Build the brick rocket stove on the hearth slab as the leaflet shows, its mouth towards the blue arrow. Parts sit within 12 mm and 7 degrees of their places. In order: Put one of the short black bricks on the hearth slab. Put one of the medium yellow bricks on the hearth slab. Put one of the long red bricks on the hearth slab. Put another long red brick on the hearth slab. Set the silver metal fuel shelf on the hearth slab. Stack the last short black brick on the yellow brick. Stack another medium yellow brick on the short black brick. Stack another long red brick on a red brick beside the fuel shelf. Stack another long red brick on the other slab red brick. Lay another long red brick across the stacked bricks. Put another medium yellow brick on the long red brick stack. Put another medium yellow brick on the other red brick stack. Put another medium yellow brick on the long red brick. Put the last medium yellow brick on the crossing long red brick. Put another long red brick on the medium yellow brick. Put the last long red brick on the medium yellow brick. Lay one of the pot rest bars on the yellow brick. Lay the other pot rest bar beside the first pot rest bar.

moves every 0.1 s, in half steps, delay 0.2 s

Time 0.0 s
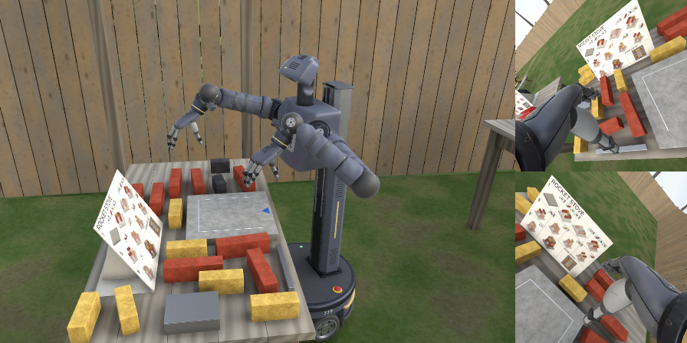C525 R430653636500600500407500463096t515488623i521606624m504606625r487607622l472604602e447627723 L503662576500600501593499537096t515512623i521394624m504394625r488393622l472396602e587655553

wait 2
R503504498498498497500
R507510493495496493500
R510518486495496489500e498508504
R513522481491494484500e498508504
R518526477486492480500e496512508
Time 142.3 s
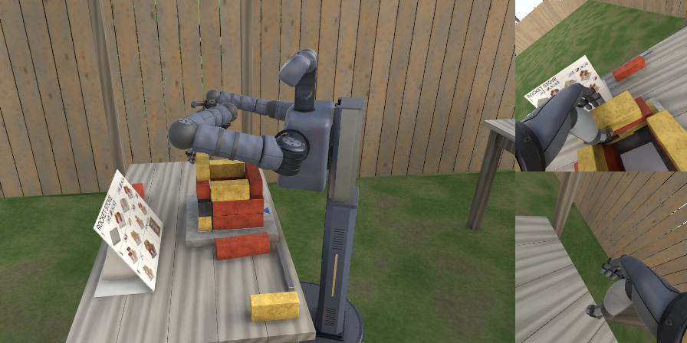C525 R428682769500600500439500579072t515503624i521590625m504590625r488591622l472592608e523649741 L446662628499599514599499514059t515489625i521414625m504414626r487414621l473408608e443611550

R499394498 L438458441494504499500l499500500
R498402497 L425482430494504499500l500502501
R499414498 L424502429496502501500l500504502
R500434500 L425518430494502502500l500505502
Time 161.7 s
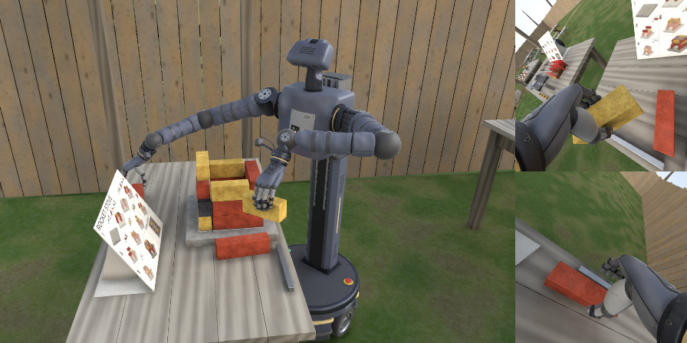C525 R363711662500600500401500487072t515503624i521590625m504590625r488591622l472592608e437658730 L505671555500600499560501580044t515483624i521424626m504424625r487425621l472425609e600621555

L489454604501530502500t499468491i500519495m500511497
L488458607503530500500e467470506
L488460607502530499500e459470508
L488464607500530500500e454468511
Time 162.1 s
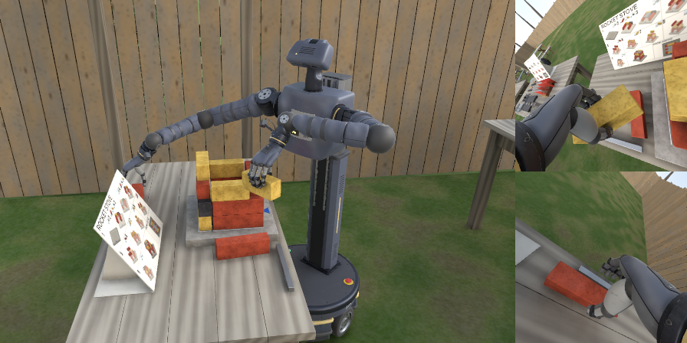C525 R363711662500600500401500487072t515503624i521590625m504590625r488591622l472592608e437658730 L503662577500600500576500565044t515484624i521425626m504425625r487425621l472425609e595616555

L489470609500530500500e449472512
L488476610501530502500e443474516
L489482611502530499500e437476518
L489488611500530500500e430480523
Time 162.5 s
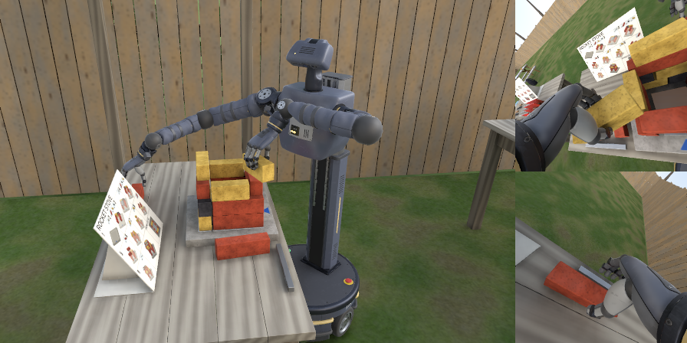C525 R363711662500600500401500487072t515503624i521590625m504590625r488591622l472592608e437658730 L500656600500600500589500546044t515484624i521425625m503425625r487425621l472425609e585610557

L489494609500530500500e430484526
L489504599501528502500e434490528
L493512586503524500500e440498526
L495520562502520499500e454506518
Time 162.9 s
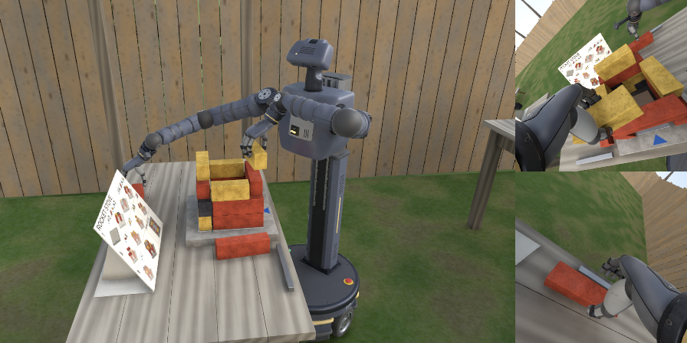C525 R363711662500600500401500487072t515503624i521590625m504590625r488591622l472592608e437658730 L497655623500600499597500525044t515484624i521425625m503425625r487425621l472425609e570606562

L498520536500514500500e471512511
L500512514e488508504
Le498500501
hold
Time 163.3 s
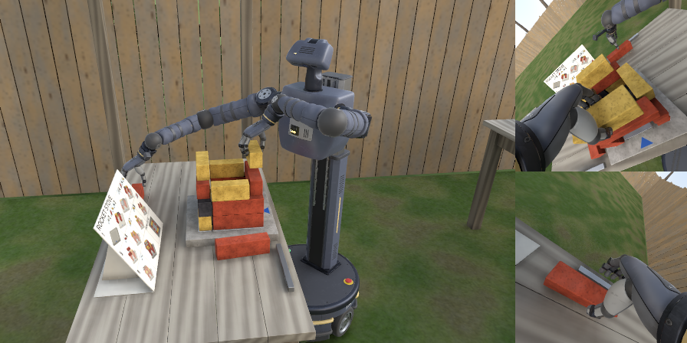C525 R363711662500600500401500487072t515503624i521590625m504590625r488591622l472592608e437658730 L496660635500600500599500513044t515484624i521425625m503425625r487425621l472425609e559607566

hold
R500518500t500504500i500496500m500496500r500496500l500496501 L499506498501502502500
R500538497t500505500i500495500m500495500l500495501 L499518496503504500500
R500556497m500495500r500495500l500494501 L502528496
